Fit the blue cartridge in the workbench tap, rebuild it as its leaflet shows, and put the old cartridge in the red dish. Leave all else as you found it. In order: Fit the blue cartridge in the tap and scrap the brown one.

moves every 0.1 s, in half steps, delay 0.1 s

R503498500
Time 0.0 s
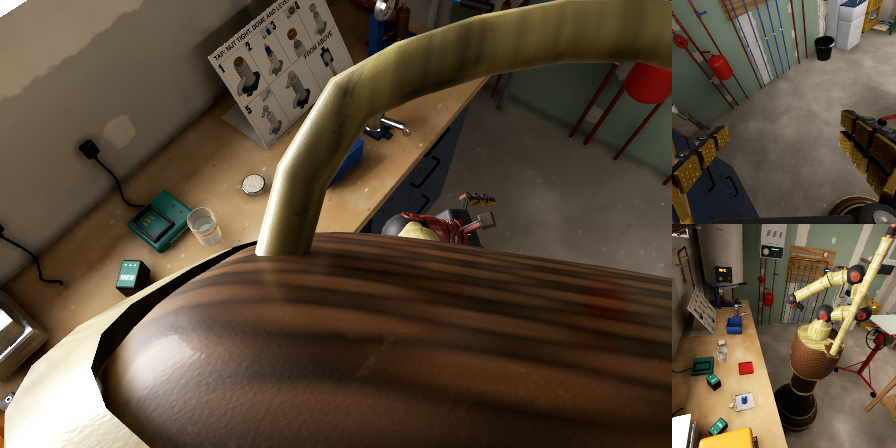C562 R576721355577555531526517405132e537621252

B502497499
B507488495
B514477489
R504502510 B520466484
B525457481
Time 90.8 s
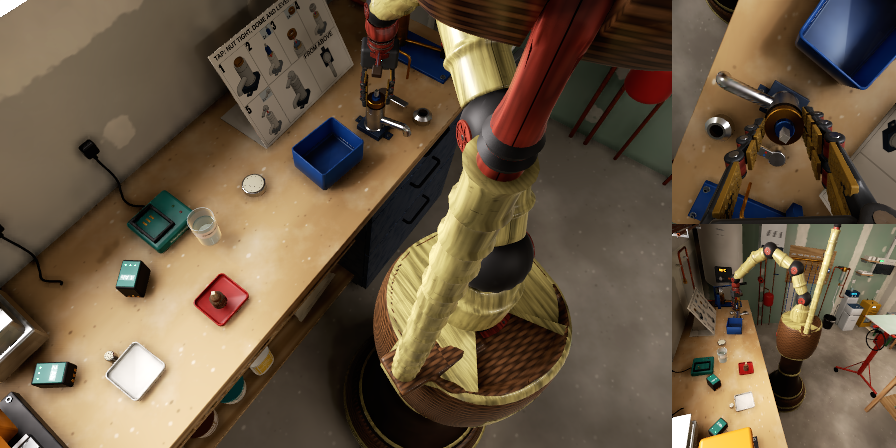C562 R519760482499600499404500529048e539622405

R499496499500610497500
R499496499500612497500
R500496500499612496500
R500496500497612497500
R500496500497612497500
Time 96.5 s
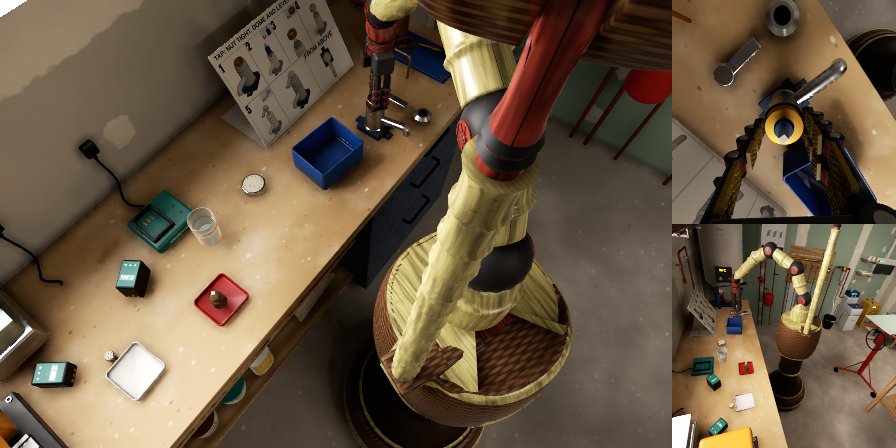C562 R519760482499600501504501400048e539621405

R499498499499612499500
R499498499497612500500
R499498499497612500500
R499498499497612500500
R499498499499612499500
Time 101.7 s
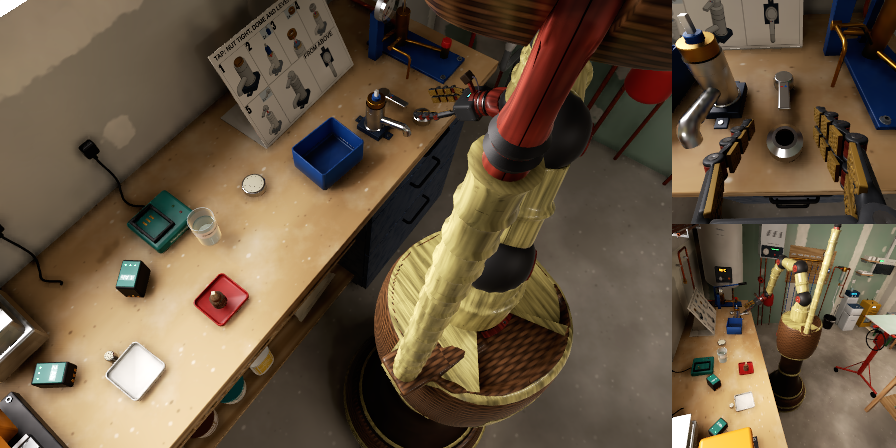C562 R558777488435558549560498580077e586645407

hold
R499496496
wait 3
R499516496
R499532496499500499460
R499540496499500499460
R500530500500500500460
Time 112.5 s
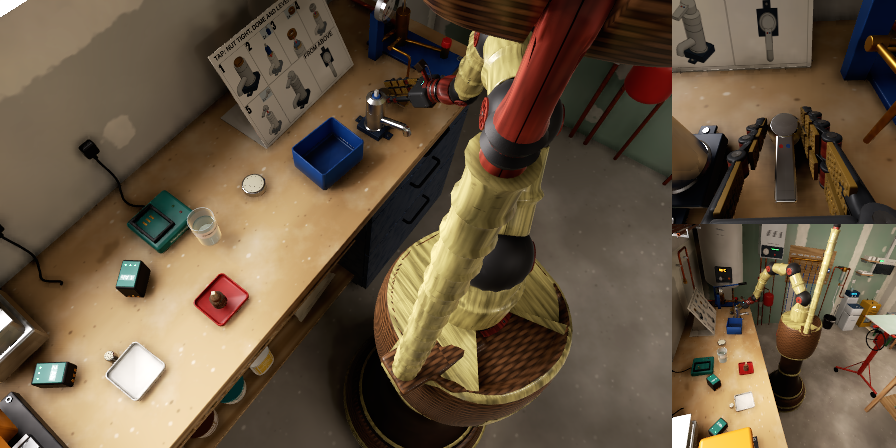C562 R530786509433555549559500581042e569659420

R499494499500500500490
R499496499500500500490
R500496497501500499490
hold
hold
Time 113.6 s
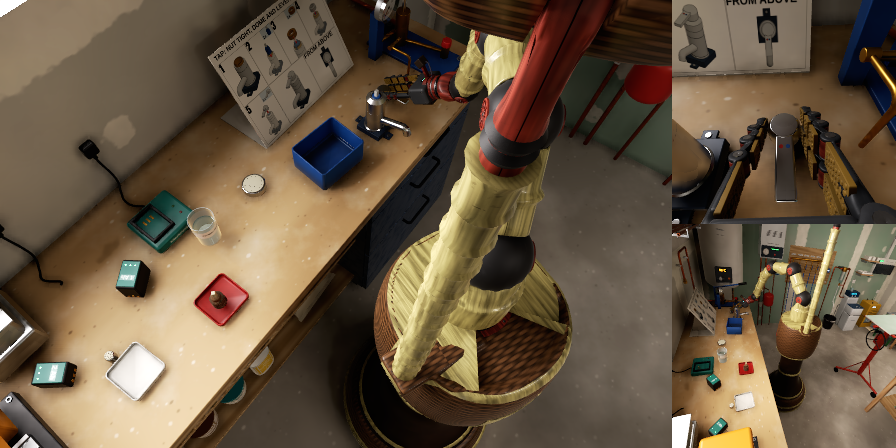C562 R530780509434556550560499580042e569651417

R495390482
R491384472
R486384456
R482394441499500501500
R477412420
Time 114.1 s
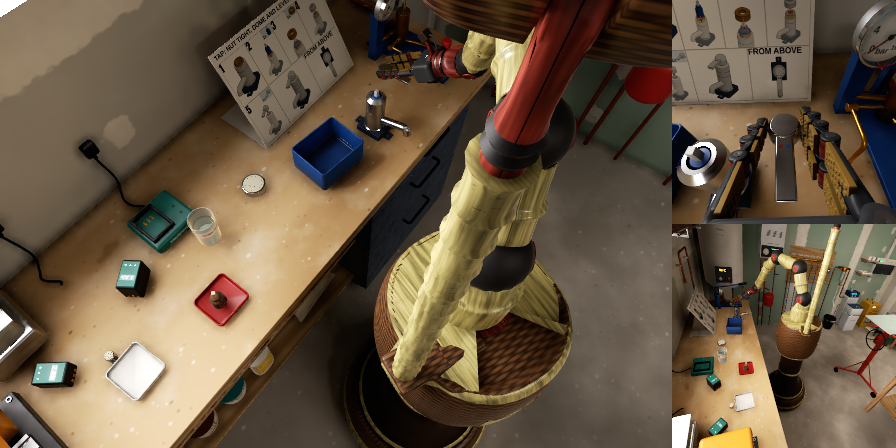C562 R528751502434556551560499580042e566627402

R474434409
R476466410
R477494423
R485516452499500501500
R494526477
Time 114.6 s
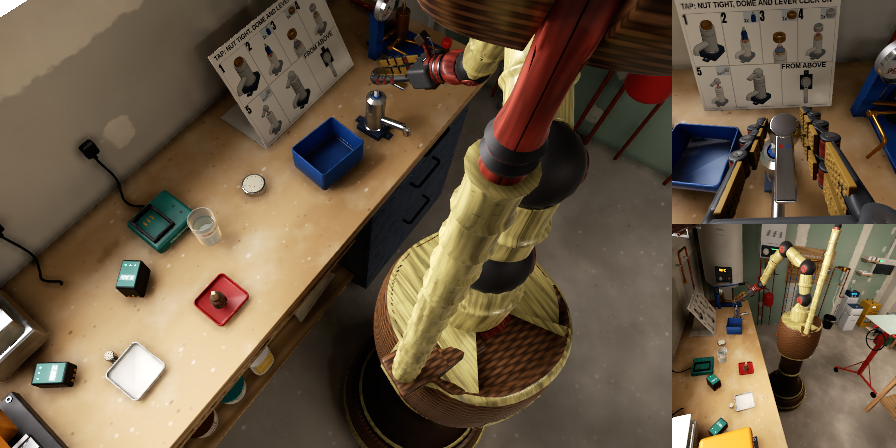C562 R522741481434556551561499580042e563617388

R497518492
hold
R500496494
hold
hold
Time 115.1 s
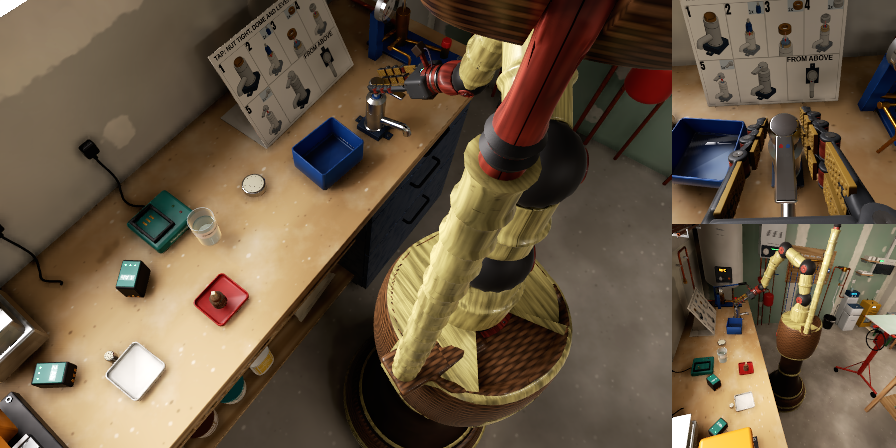C562 R521745479434556550561500579042e563618389

hold
R500498500
R500502500
R500504497
R500504497
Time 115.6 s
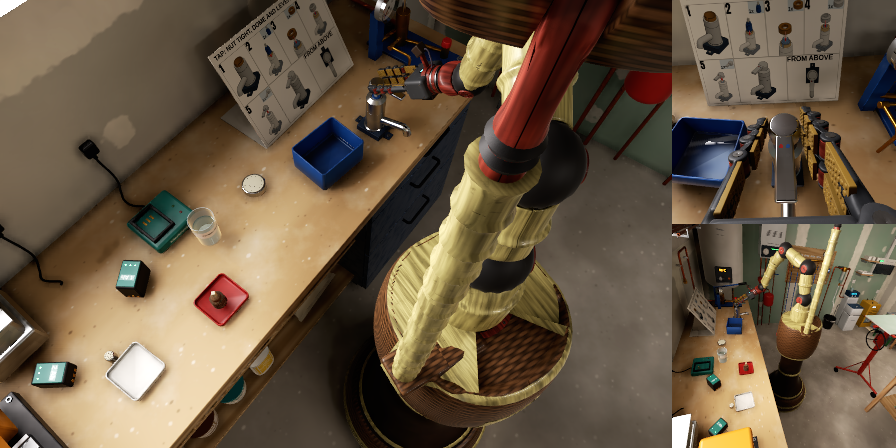C562 R522746480434556550561500580042e563619389

R500504497
R499502496
R499502496
R500504497
R500506497
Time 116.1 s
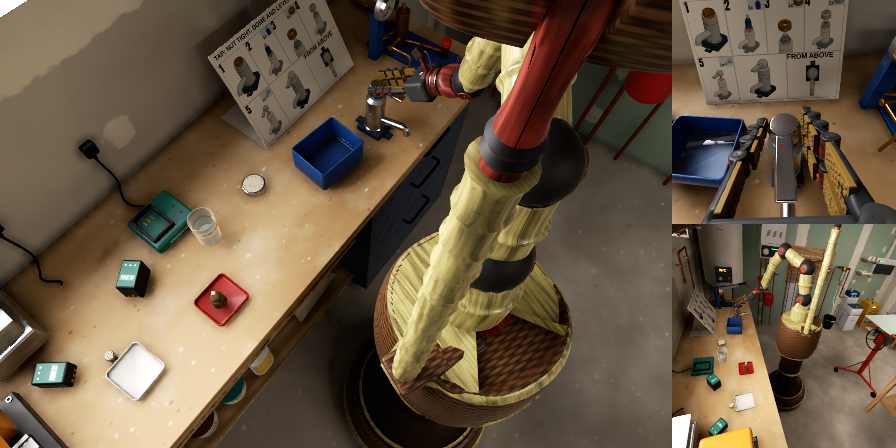C562 R522748480434556550561500580042e563620390

R500508497
R499508496
hold
R500498497
hold
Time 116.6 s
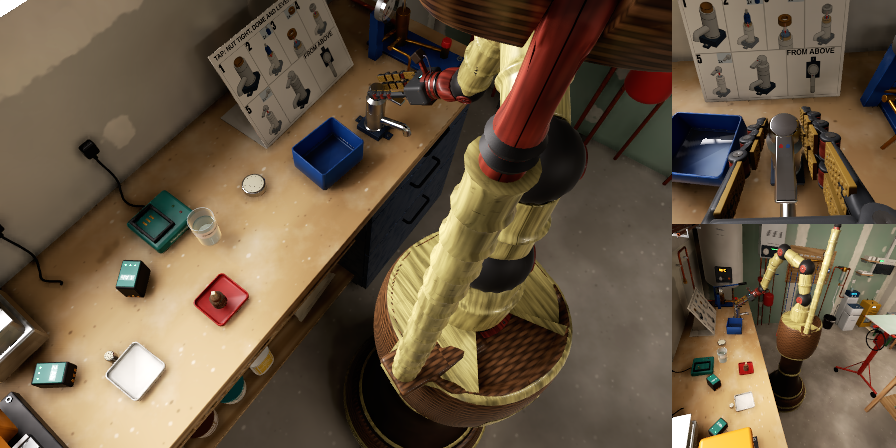C562 R522750480434556550561500579042e563622392

hold
hold
R499500496
R499504496
R500508497
R500510497
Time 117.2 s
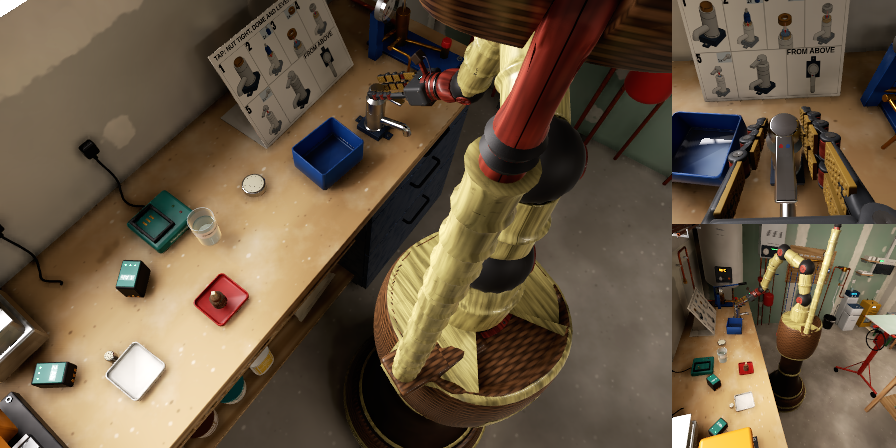C562 R522751480434555551561500580042e563623392

R500514497
R500520497
R500524497
R499528499
R500498500499500499500
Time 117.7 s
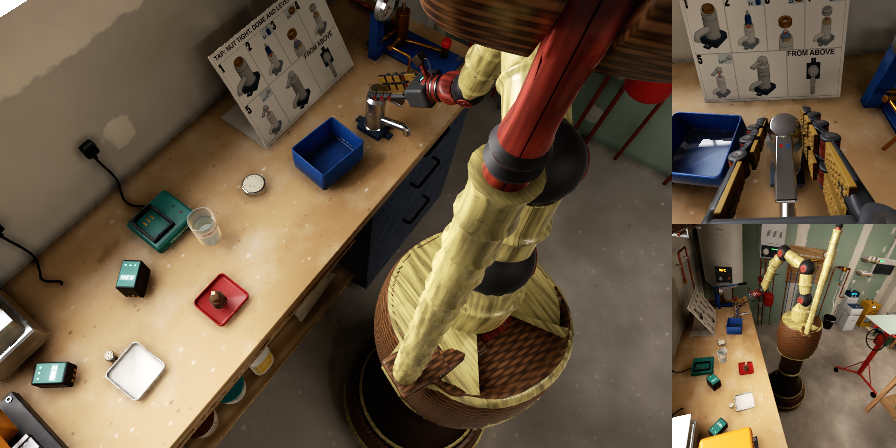C562 R522751480433553551560499580042e564624394

hold
hold
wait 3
R500496497500500500500
hold
hold
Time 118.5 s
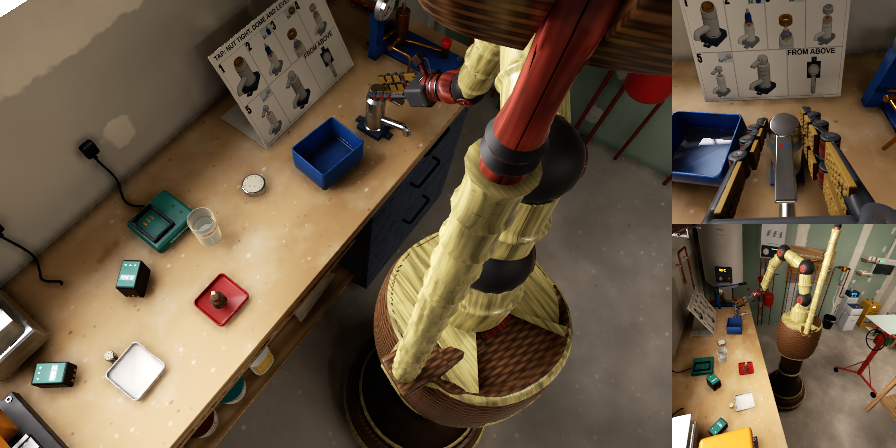C562 R522751480433555551560500580042e564623393

hold
hold
hold
hold
hold
R500496497500500500521
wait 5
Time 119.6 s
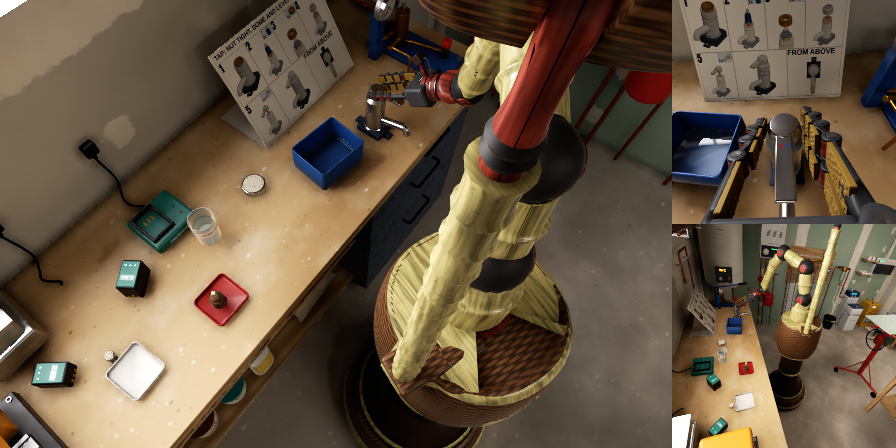C562 R522751480433554551560500580050e564623392

hold
hold
R499494496
R503472494499500499500
R510446490499500499540
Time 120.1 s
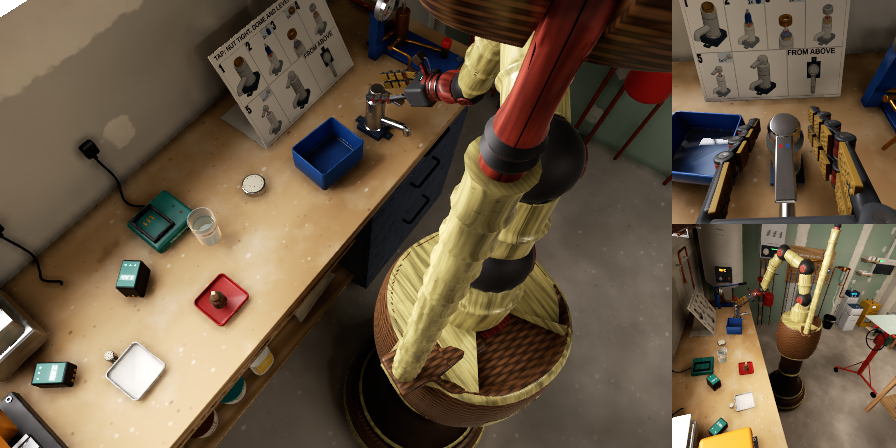C562 R522750479433555550560500580063e564622391

R528422477499500499540
R546412461500500500540
R552408458500500500540
R549418461500500500540
R536436471500498500540
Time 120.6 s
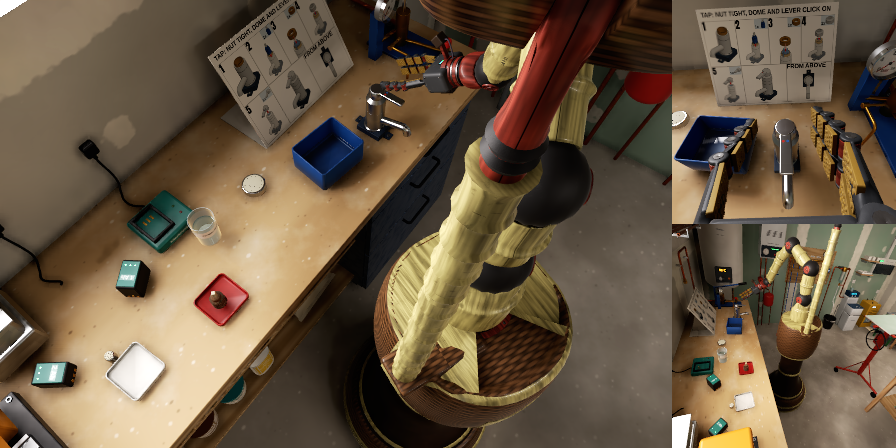C562 R533728471434555551561499579078e567606374

R524456481
R511476491
hold
hold
R499496496500500500500
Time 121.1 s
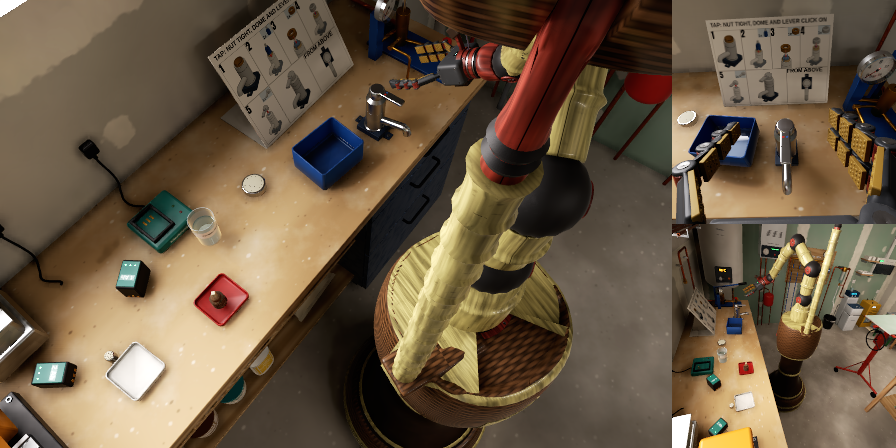C562 R536723469434556550560500580110e568603370

hold
hold
hold
hold
hold
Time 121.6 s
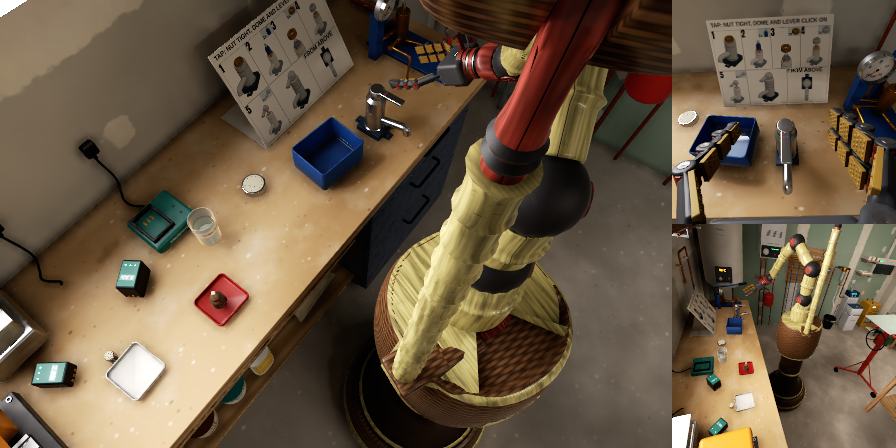C562 R536723468434556550560500580110e568603370

hold
hold
hold
hold
hold
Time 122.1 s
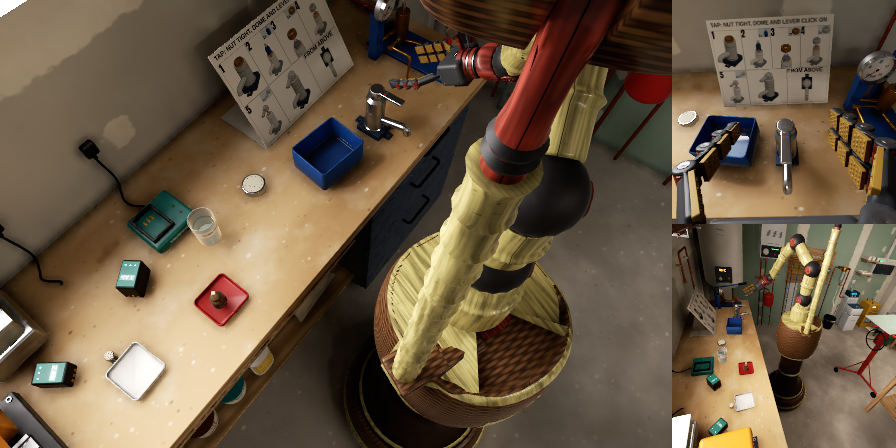C562 R536723468434556550560500580110e568603370

done
